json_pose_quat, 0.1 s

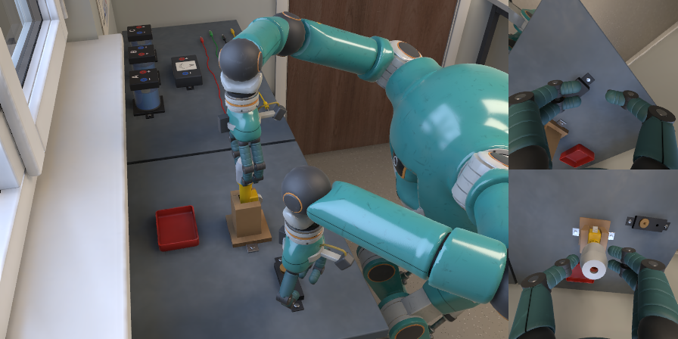R 526 73 171, 0 0 -100, -25 97 0, 42, tips 0 -30 145, 12 29 147, -12 29 147. L 457 303 77, -2 -2 -100, 65 76 -3, 31, tips 0 25 130, 12 -23 131, -12 -24 131. Base. Camera 598 830 779, -9 -77 -63, -99 13 -2
{"right": {"position": [0.526, 0.073, 0.171], "rotation": [0.001, -0.127, 0.992, 0.001], "gripper": 0.042, "thumb": [0.000, -0.030, 0.145], "index": [0.012, 0.029, 0.147], "middle": [-0.012, 0.029, 0.147]}, "left": {"position": [0.457, 0.303, 0.077], "rotation": [0.004, -0.345, -0.939, 0.014], "gripper": 0.031, "thumb": [0.000, 0.025, 0.130], "index": [0.012, -0.023, 0.131], "middle": [-0.012, -0.024, 0.131]}, "base": [0.000, 0.000, 0.000]}

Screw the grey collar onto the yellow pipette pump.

{"right": {"position": [0.527, 0.073, 0.170], "rotation": [0.001, -0.359, 0.933, 0.001], "index": [0.012, 0.030, 0.147]}}
